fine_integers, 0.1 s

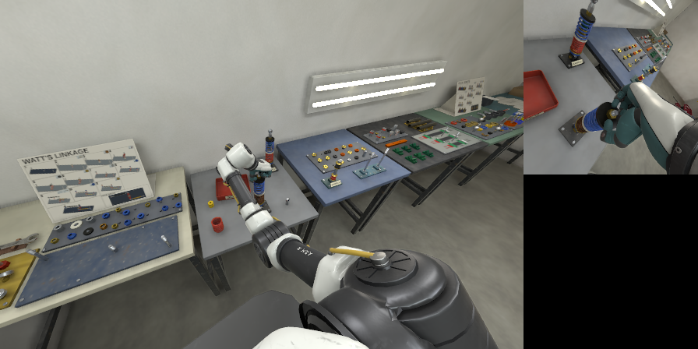R 556 -343 242, 1 1 -100, 19 -98 -1, 16, tips 17 26 106, 17 68 108, 7 44 74, -10 40 66, -22 39 59. Base. Head -32 43. Camera 63 -47 807, 62 -39 -68, -53 -85 0
55596,-34307,24212,-31188,-3042,-116,1568,1719,2551,10609,1728,6836,10753,655,4402,7427,-958,3997,6605,-2159,3881,5909,0,0,0,-5601,7492

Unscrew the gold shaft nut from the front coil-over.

55588,-34139,24228,-31280,2445,33,1595,1698,2508,10639,1710,6880,10770,656,4403,7437,-962,3997,6618,-2106,3878,5830,5,4,2,-5583,7493
